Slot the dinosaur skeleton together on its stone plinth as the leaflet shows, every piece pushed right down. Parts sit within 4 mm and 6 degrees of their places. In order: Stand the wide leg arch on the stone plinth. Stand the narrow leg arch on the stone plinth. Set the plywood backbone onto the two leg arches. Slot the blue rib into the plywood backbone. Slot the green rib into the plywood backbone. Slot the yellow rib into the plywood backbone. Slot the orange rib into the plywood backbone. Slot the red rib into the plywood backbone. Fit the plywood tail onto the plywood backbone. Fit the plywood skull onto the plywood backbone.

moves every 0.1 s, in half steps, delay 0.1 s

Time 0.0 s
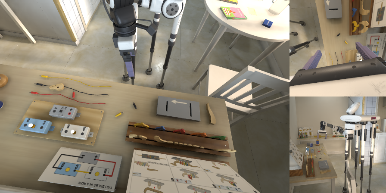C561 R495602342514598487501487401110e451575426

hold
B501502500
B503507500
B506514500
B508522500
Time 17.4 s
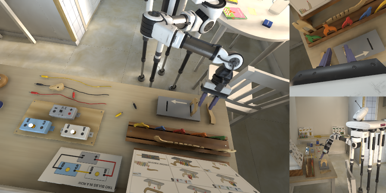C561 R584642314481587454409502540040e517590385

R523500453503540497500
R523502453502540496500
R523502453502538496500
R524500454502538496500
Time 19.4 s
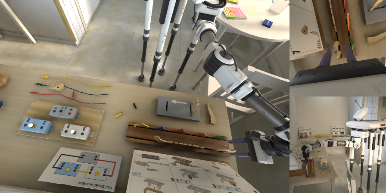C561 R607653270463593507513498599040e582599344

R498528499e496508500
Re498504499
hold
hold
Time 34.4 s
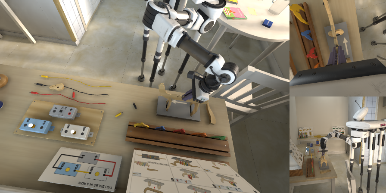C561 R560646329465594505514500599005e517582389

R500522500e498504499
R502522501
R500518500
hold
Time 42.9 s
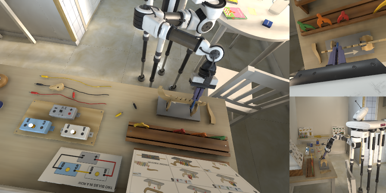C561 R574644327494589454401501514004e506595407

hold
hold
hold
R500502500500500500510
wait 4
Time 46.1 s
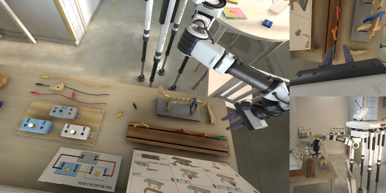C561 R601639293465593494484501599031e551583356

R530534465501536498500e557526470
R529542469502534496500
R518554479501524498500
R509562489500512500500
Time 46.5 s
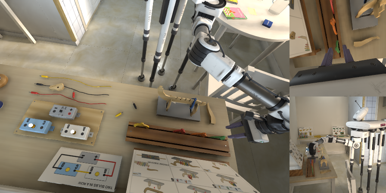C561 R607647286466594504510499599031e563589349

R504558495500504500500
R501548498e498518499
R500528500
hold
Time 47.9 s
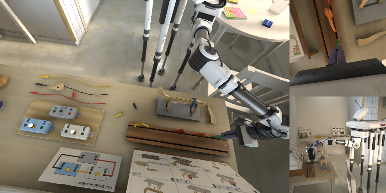C561 R608659285466594506514499599004e566596347

R500450500500496500500
R498430499500484500500
R499420497500470500500
R500420496500462500500e489452515
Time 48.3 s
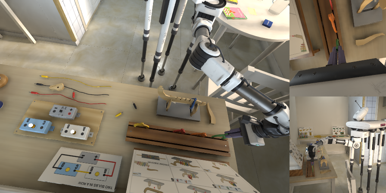C561 R607649285466594504509499600004e565591348

R499426497500460500500e488452517
R492432503500460500500
R486438507500462500500
R477446514500462500500
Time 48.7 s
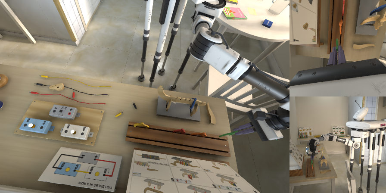C561 R607634285467594494480499598004e562582351

R467452521500460500500
R456462531500460500500
R448468539502462501500e428476550
R443472541502462501500
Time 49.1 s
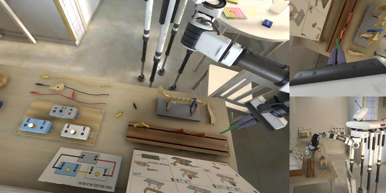C561 R599622291471594483449500586004e547576361

R440474542500462500500
R437476545500460500500
R439476545503460499500
R440476544503462499500e433502569
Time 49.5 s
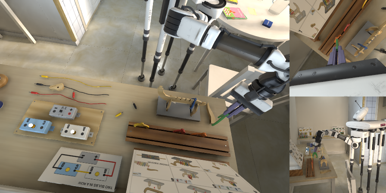C561 R586617300477594475427500568004e531575374

R441476544500462500500e438504571
R444478550500462500500e440512572
R450482555502460501500e443522571
R463490565502460501500e450524570
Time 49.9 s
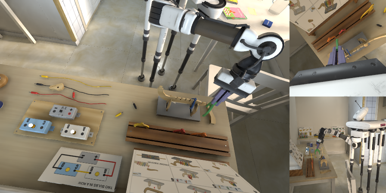C561 R575612309484594470412500548004e521576386

R475500572500462500500e452534571
R484518572500466500500e458538567
R491538561503472499500e465542555
R495564537503484499500e474548535
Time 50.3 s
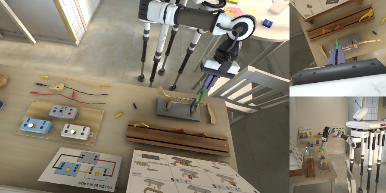C561 R569612323492594466402500522004e510583401

R499580513e485544513
R502574501
R502556501500500500500
R499530502
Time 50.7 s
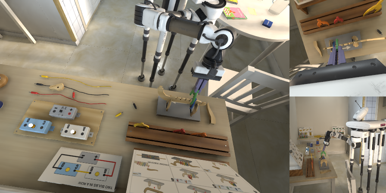C561 R569627328495594467401500514004e506592406

hold
hold
hold
R501514498
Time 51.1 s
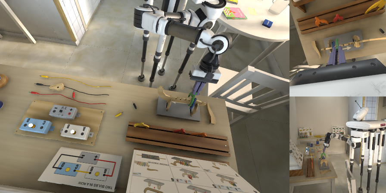C561 R569631328495594467401500514004e506594406

R501526498
R500530500
R500528500
R500526500
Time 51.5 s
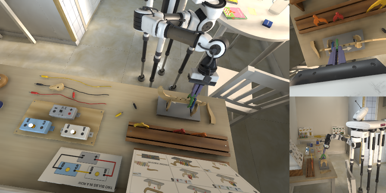C561 R569636328495594467401500514004e505597406

R500526500e499506502
R500526500
R500524500
R499524502
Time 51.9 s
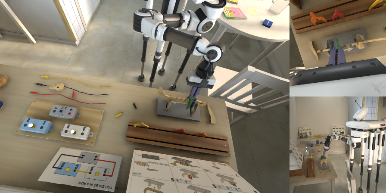C561 R569642328495594467401500514004e505599406

R500520500
R500512500
hold
hold
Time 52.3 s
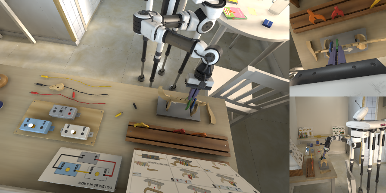C561 R569644328495594467401500514004e505601406

R500502500
R500502500500500500510
hold
hold
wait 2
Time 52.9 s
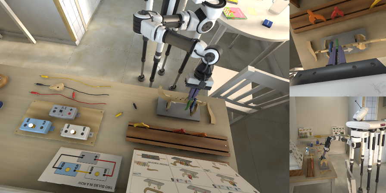C561 R569644328495594466401500515009e505601407

hold
R500494500
R500474500
R498450499
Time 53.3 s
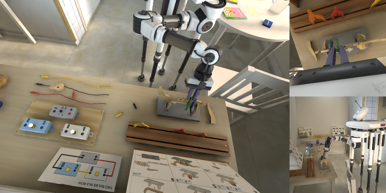C561 R569643328495594467401500514014e505600407

R486434492500510500500e506462496
R473434486499520502517e508454497
R459458480499530502500e508464497
R450486474498536504500e507476494
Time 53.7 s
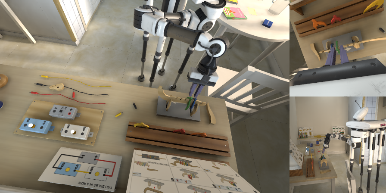C561 R565631326491594467403499524014e506592406

R447502472498540504500e504482495
R446504474498540504500
R446504474496540505500
R446504474496538505500
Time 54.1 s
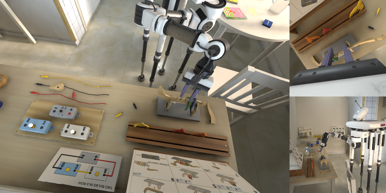C561 R555630321481593470412498548031e507590405

R446504474498538506500
R446504474498540506500
R446506474497540503500e510488482
R448506475497538503500
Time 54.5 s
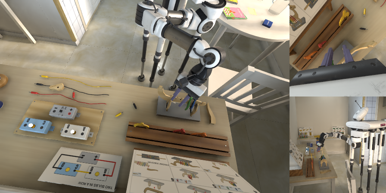C561 R542631315469592476432496573031e509588401

R448508475496540505500
R448510475498540506500
R448514475498538506500
R447514477497538503500
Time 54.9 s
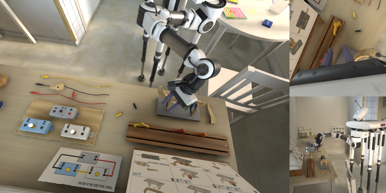C561 R531633309460590484456496590031e511588396

R447518477497540503500e512506472
R449520476498540506500e515504470
R449522476498538506500e517506466
R449524476498538506500
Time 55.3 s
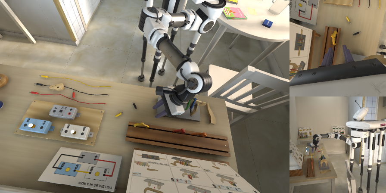C561 R520637304455589495484497599031e514589390

R450530478497538503500
R457536479497534503500
R469550486498524504500
R483558493498512504500
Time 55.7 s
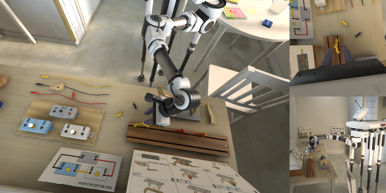C561 R511643300453588505508499600031e517593384

R493558497499504502500
R498548499e499518497
R500528500500500500500
hold
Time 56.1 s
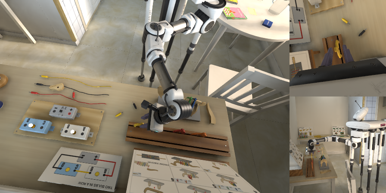C561 R509656299452588508514499599031e517599382

R500500500
hold
R500500500500500500468
hold
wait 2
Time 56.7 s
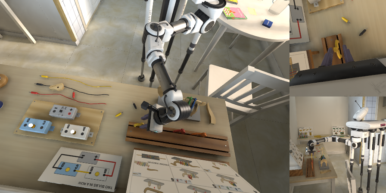C561 R509656299452588507514499599024e517599382

hold
hold
hold
hold
R500496500
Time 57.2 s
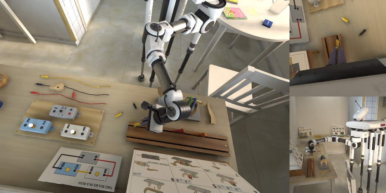C561 R509656299452588507514499599004e517599382

R500478500
R500454500500496500500
R499434497500484500500
R499424497500472500500
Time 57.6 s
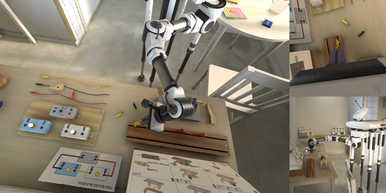C561 R509649299452588506511499599004e517597383

R500424496500466500500
R502430496500464500500e492458529
R505434498500464500500
R513438501500464500500
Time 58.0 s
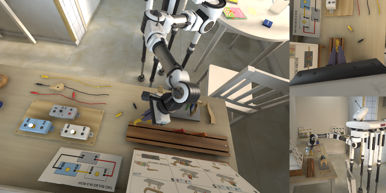C561 R509632298452588492483499599004e515587389

R523446503501462498500
R534452508500462500500
R545460513500462500500
R554466517500464500500e491482531
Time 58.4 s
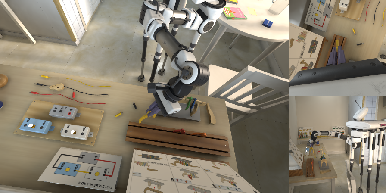C561 R515623299456588481460500592004e513583394

R563472521501464498500e492484529
R571476522501462498500e493488525
R573478523501462498500
R573478523500464500500
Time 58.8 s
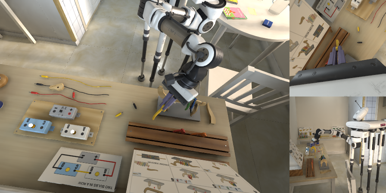C561 R530616304464588468434500575004e511580402

R570476524500464500500
R572476525501462498500
R572478525501462498500e497496512
R570480528501462498500e496496514
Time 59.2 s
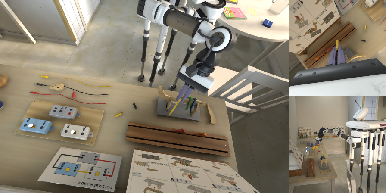C561 R545611310474588460416500554004e510580405

R565484537500464500500e493504517
R559490545500464500500e488512523
R553496558501462498500e483520534
R545506567501464498500e480530541
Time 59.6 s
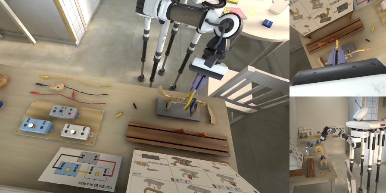C561 R557609318484588455405499532004e509581408

R531532555501472498500e482536536
R517558536502482501500
R508578517
R504584506501498498500
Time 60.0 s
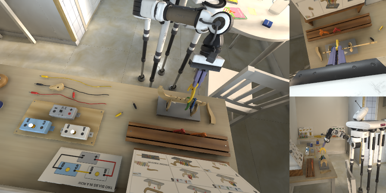C561 R563617328492588453401499515004e505588415

R502570501e493536506
R500550500
R499526502
hold
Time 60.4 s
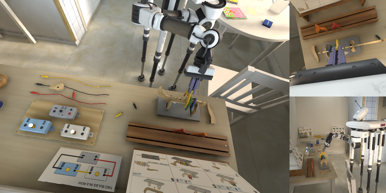C561 R563630328493588453401500515004e503596416

R500502500
hold
R500502500
R500512500
R500524500
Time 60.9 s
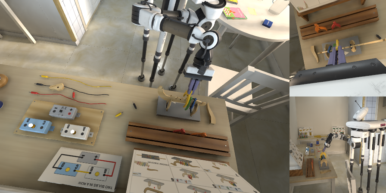C561 R563631328493588453401500515004e503597417

R500530500
R499528502
R499526502
R500526500
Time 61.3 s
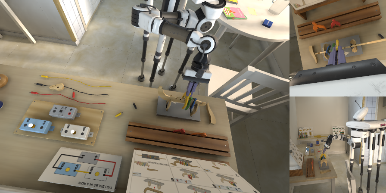C561 R563636328493588453401500515004e503600417

R500526500
R500524500
R500522500e498504504
R500520500
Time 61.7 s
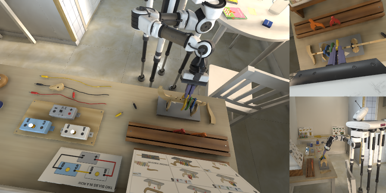C561 R563641328493588453401501515004e502603417

hold
R500504500
hold
hold
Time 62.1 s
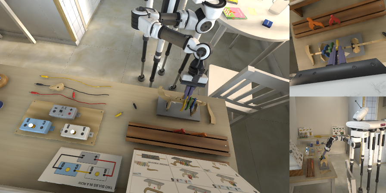C561 R563644328493588453401501515004e502603418

hold
R500502500
R500502500500500500510
hold
hold
